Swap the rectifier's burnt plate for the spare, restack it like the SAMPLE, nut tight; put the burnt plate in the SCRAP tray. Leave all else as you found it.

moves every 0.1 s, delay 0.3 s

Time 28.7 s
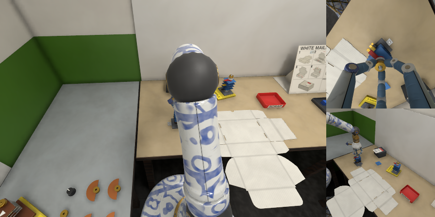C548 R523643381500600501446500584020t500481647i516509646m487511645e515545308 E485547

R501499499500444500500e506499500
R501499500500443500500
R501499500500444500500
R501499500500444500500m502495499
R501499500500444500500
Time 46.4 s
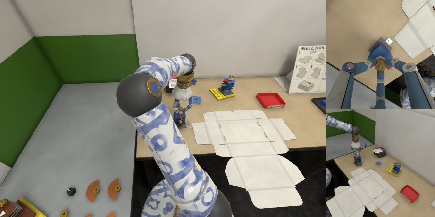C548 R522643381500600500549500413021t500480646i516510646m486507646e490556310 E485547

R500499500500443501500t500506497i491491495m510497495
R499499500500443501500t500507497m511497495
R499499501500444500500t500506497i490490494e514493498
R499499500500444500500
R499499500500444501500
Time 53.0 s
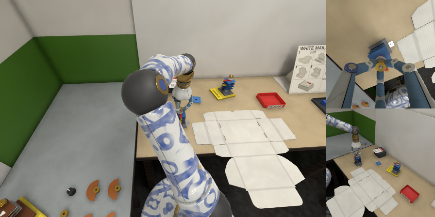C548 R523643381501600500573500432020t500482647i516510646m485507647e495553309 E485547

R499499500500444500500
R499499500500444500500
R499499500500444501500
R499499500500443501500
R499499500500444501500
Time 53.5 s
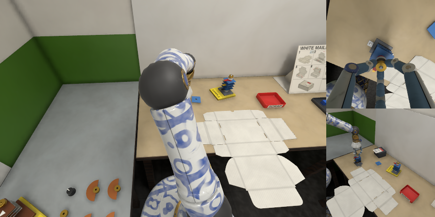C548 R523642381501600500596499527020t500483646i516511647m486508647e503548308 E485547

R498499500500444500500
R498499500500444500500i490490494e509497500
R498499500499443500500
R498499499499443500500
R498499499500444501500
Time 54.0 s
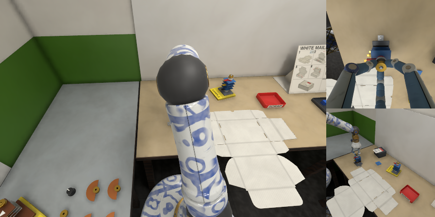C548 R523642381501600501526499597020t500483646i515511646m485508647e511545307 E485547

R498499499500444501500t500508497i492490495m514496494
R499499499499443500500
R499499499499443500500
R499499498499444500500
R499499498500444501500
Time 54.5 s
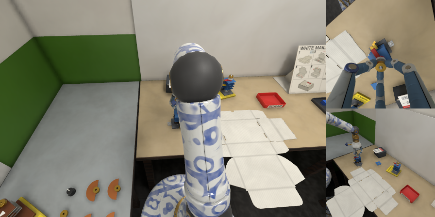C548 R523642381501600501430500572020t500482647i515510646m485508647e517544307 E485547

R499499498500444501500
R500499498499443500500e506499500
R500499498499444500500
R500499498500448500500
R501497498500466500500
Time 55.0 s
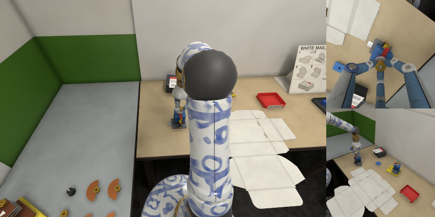C548 R522642381500600501403500477020t500482647i516509646m485508647e522544308 E485547

R501495499t500509496i490492494m512495494
R501493499
R501490499
R501491499
R501494499
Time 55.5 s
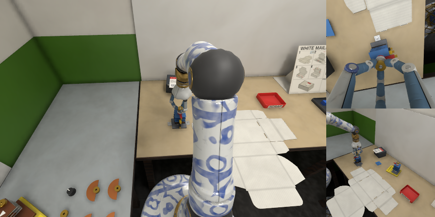C548 R522642381501600500434500425020t500481647i516509647m486508647e524543307 E485547

Ri493498497m507496496
Ri493498497m508495496
Rt500504498
Rt500501499i496500498m504497497
R501500500500504500500t500494501i503504501m496502500
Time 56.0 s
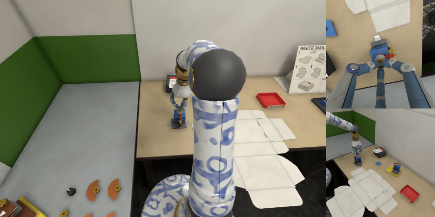C548 R522640381500600500433501426012t500487645i513506645m488507646e524543307 E485547

R501500500500522500500t500489502i508507502m491505501
R500501500500541500500t500489502m490506501
R499501499500551500500m493504501
R500501499500553500500
R500501500500553500500
R500502500500553500500e489502501
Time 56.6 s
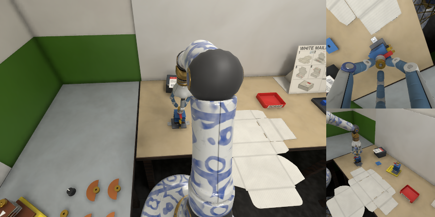C548 R522640381500600500406500466032t500476647i520512646m479512646e522543307 E485547

R500502500500553500500
R500501500500553500500
R500501500500553500500
R500501500500552500500
R500502500500552500500
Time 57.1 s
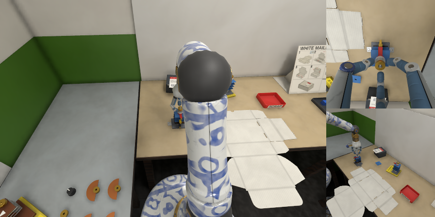C548 R523641381500600500419500559034t500475647i521512647m479512646e518544307 E485547

R500502499500553500500
R500501499500553500500e486504501
R500501500500553500500
R500501500500553500500
R500502500500553500500t500503500i498498500m502499500
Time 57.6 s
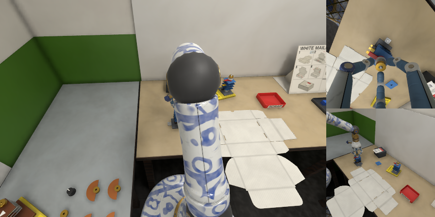C548 R523641381500600500503500600034t500475647i521512647m479512646e512545307 E485547

R500502499500553500500t500505500i496497500m504498500
R500501500500546500500t500505500i496497500
R500500500500510500500t500505500i495498500m504498500
R500500500500470500500t500505500i498499500m504497500
R501500500500451500500t500505500i500500499m504497500
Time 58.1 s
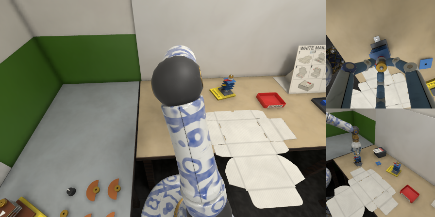C548 R522642381500600500582500557026t500479647i518510647m481511647e506547308 E485547

R500500500500447500500t500501499i497498498m502499499
R500500500500446500500t500503498i492494496m506499497
R500500500500447500500t500507497i488492495m511497495e508498500
R500499500500447500500t500508496i488493494m512496494
R499499500500447500500
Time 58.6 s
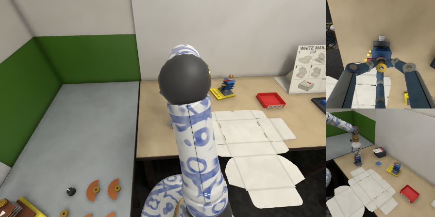C548 R523642381501600500520500598021t500483646i517510646m483508647e512545307 E485547

R500499501500447500500i489494495
R499499501500447500500
R499499500500447500500m512497495
R499500500499447500500
R499500500499447500500
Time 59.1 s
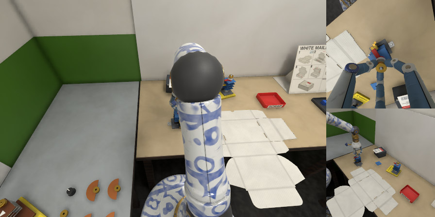C548 R523642381501600500430500572020t500483646i516509646m484508646e517544307 E485547

R499500500500447501500
R499499499500447501500
R499499499500447500500
R499500499500447500500
R499499499500450500500i488495495m511499496
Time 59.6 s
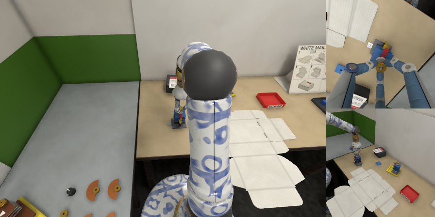C548 R523642381500600500401500483020t500483646i516509646m484508646e522544308 E485547

R499498499500468500500
R499496499
R499493499
R500492499
R500494499
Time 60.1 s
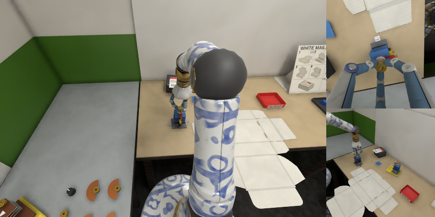C548 R523642381500600501434501425020t500483646i517509647m484509646e525543307 E485547

hold
R499499499
hold
hold
R499496499t500506498i489496495m509498496
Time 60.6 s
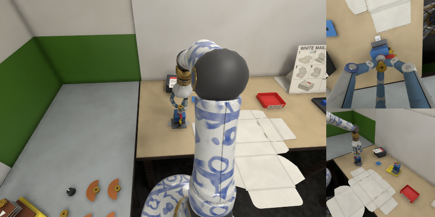C548 R523639381500600501434501425020t500483646i517509647m484509646e525543306 E485547

R499491499t500505498
R500487499i490496496m508499497
R499486499499502500500t500502499i493497497m505500498
R492489493499507500500
R484492486500512500500i493498497
R478498480500515500500
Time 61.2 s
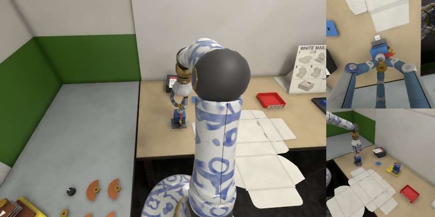C548 R523636381500600500433501426020t500484646i517509647m484509646e525542305 E485547

R476503477500517500500i492497496
R475508477500518500500i491496496m506499498
R474509476500518500500t500503499m507498498
R475511477500518500500m507498497
R476512478499518500500
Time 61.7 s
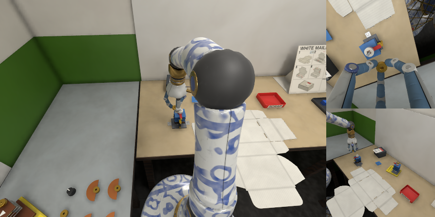C548 R513634372501600501417501444021t500483646i517510647m484510646e523539297 E485547

R476514479499518500500i491497496
R476516479500518500500
R477517479500518501500
R479519480500518501500
R480521481500518500500e488501500
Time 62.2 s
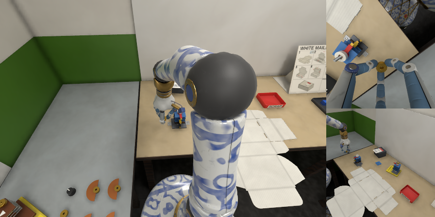C548 R499641360501600500403501474021t500483646i517510647m484510646e520538292 E485547

R481523482500518500500e486503502
R482526484500517500500
R485529486500518501500
R488530489500518501500
R492530492500517500500
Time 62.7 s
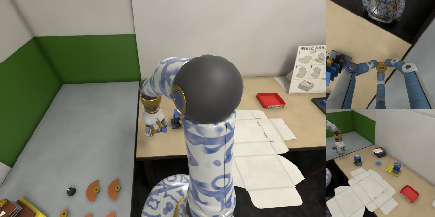C548 R488652350501600500400501507021t500483646i517510647m484510646e514539293 E485547

R495527495500513500500
R498522498500509501500
R500517499
R500512500500501500500t500502499i493497497m505499498
R500507500t500501499i498499499m502500499
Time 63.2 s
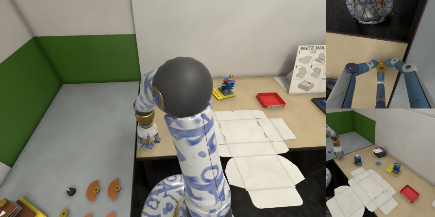C548 R483668346501600500406501535021t500483646i517510647m484510646e507543300 E485547

Rt500499500i501501501m500501500
Rm499501500
Rt500498500i502502501m498502500
Rt500497501i503502501m497502501
Rt500492501i507504501m494504501
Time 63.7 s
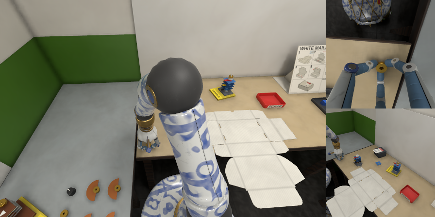C548 R483672346500600500407500537021t500483646i517510646m483509646e505544302 E485547

Rt500488501i509506501m491506501
Rt500486502i510506502m490506502
Rt500488502i510506502m490506502
Rt500490502m491505502
Rt500495502i505503502m495503502
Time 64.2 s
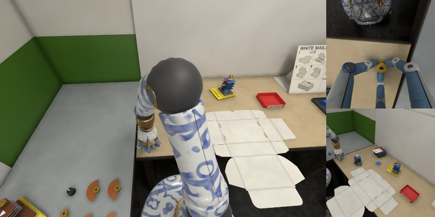C548 R483672346500600500407500537031t500477645i520512645m480512645e505544302 E485547

Rt500501500i498499500m502499500
Rt500505499i494497499m506497499
Rm506496499
R500502500i495497499m505497499
R500496500t500501500i500499500m500499500
R500487501t500497501i505503501m495503501
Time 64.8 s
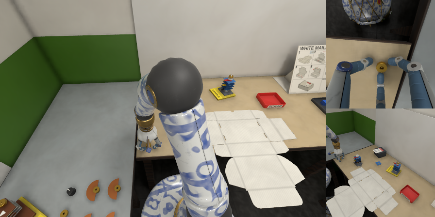C548 R483672346500600500407500537036t500473645i522513645m478513645e505544302 E485547

R502473502500501500500t500493502i508505502m492505502
R506463505t500496501i505503502m495503502
R512457511500501500500
R518456517500501500500t500501500
R524458522500502500500
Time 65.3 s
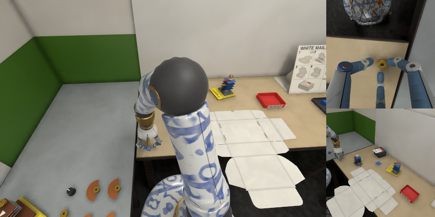C548 R484664346501600500408500538042t500470646i524514646m475514646e510541296 E485547

R529462526
R532468529500502500500
R534472531
R535476533500502499500
R537479533
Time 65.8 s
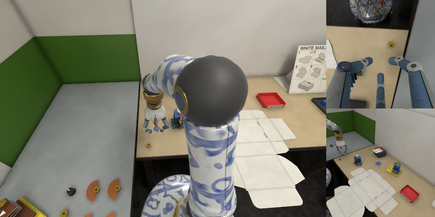C548 R496642357500600501408500540043t500471646i525515647m474515647e518537291 E485547

R538484534500501500500
R538489534500502500500
R531503528
R522518520
R511529510
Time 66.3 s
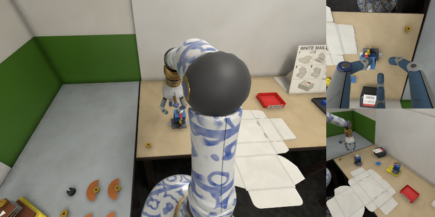C548 R515631374500600500410500543043t500471646i525515647m474515647e521540300 E485547

R504533504
R500528500
R500519499
R500509500
hold
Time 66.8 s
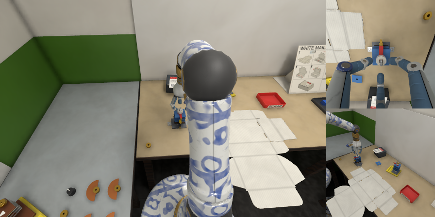C548 R523643381500600499410501544043t500471646i525515647m474515647e520544309 E485547

hold
R500500499
hold
R499500500
Rt500502500i497498500m503499500
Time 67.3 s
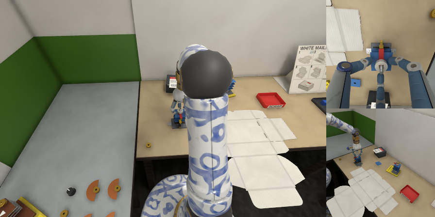C548 R523646381501600500410500544043t500471646i525515647m474515647e520545310 E485547

R499500500500501500500t500504500i496497500m505497500
Rt500504500i496497500
Rt500504500i495497500m505497500
Rt500504500i495498500m505497500
Rt500504500i495498500m505497500
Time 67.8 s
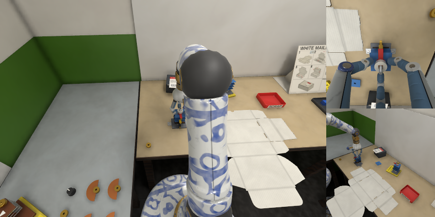C548 R523647381501600500410500545035t500474646i522512647m478513647e520545310 E485547

Rt500504500i495497500m505497500
Rt500501500i498499499m502499499
Rt500503499i494497497m506497497
Rt500505498i492495496m508495496
R500499500
R500494500
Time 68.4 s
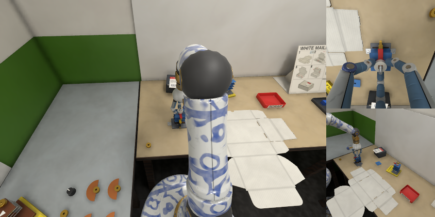C548 R523646381501600500410500545027t500478647i518511647m482510647e520545310 E485547

R500487500m508496497
R500478500t500505498i492496497
R500472500
R500468500
R501468497
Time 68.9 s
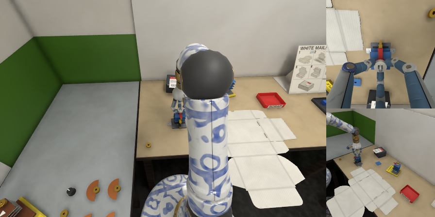C548 R523643381501600500410500545026t500478647i518510647m482510647e520544307 E485547

R505480484
R508496468
R510512459
R510523458
R509532461
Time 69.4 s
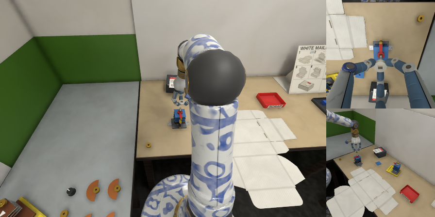C548 R524630377500600500410500545026t500478646i518510647m482510647e523539298 E485547

R509536465
R508541470
R506544475
R504546482
R503545487e492508525
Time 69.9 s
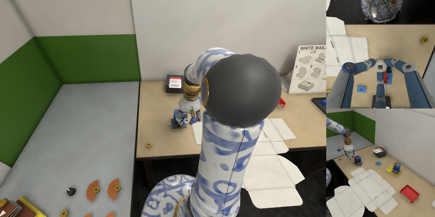C548 R529645357500600500411500545026t500478646i518510647m482510647e526536289 E485547

R502539493e491510526
R501530497e494509523
R500520499
R500513499t500504498i494497497m506497497
R500506500t500501499i498499499m502499499
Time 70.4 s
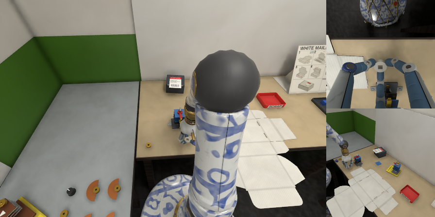C548 R531667349501600500410501545026t500478646i518510647m482510647e523540301 E485547

Rt500499500i500501500m499501500
Ri501501501m499501501
Rt500498500i502501501m498501501
Rt500497500i503502501m497502501
Rt500493501i508504501m492504501
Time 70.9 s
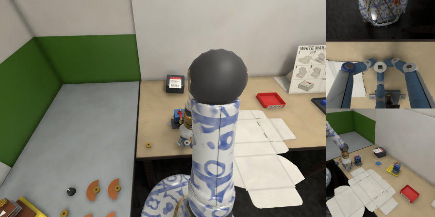C548 R531671349500600500411500545027t500477646i518510646m482510646e523541303 E485547

Rt500491501i510506501m490506501
Rt500490501i511507501m489507501
Rt500490501i510506501m490506501
Rt500492501i508505501m492505501
Rt500497501i504503501m496503501
Rt500501500i498499500m502499500
